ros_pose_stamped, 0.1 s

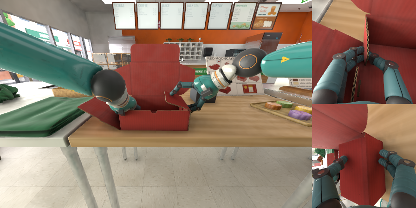R 610 -104 76, 49 60 -63, -2 -71 -70, 76, tips 0 -49 145, 12 44 147, -12 44 146. L 614 117 25, 76 4 -65, 6 -100 1, 0, tips 0 10 144, 12 -6 146, -12 -5 146. Base. Head 0 22. Camera 200 0 228, 93 0 -37, 0 -100 0
right_pose: {position: {x: 0.6095, y: -0.1041, z: 0.0760}, orientation: {x: -0.897, y: 0.103, z: -0.229, w: 0.363}}
right_gripper: {position: 0.0757}
right_thumb: {thumb_x: 0.0000, thumb_y: -0.0489, thumb_z: 0.1452}
right_index: {index_x: 0.0115, index_y: 0.0441, index_z: 0.1466}
right_middle: {middle_x: -0.0115, middle_y: 0.0437, middle_z: 0.1463}
left_pose: {position: {x: 0.6144, y: 0.1175, z: 0.0255}, orientation: {x: -0.907, y: -0.030, z: -0.421, w: 0.011}}
left_gripper: {position: 0.0000}
left_thumb: {thumb_x: 0.0000, thumb_y: 0.0103, thumb_z: 0.1445}
left_index: {index_x: 0.0115, index_y: -0.0057, index_z: 0.1464}
left_middle: {middle_x: -0.0115, middle_y: -0.0053, middle_z: 0.1462}
base: {forward: 0.0000, left: 0.0000, turn_left: 0.000}
head: {pan: 0.000, tilt: 0.385}

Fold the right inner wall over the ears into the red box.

right_pose: {position: {x: 0.6102, y: -0.1049, z: 0.0743}, orientation: {x: -0.898, y: 0.103, z: -0.228, w: 0.361}}
right_gripper: {position: 0.0721}
right_thumb: {thumb_x: 0.0000, thumb_y: -0.0443, thumb_z: 0.1462}
right_index: {index_x: 0.0115, index_y: 0.0442, index_z: 0.1465}
right_middle: {middle_x: -0.0115, middle_y: 0.0440, middle_z: 0.1463}
left_pose: {position: {x: 0.6154, y: 0.1188, z: 0.0192}, orientation: {x: -0.905, y: -0.030, z: -0.424, w: 0.011}}
left_thumb: {thumb_x: 0.0000, thumb_y: 0.0034, thumb_z: 0.1416}
left_index: {index_x: 0.0115, index_y: 0.0003, index_z: 0.1443}
left_middle: {middle_x: -0.0115, middle_y: -0.0005, middle_z: 0.1442}
base: {forward: -0.0001, left: -0.0001, turn_left: 0.000}
head: {pan: 0.000, tilt: 0.388}
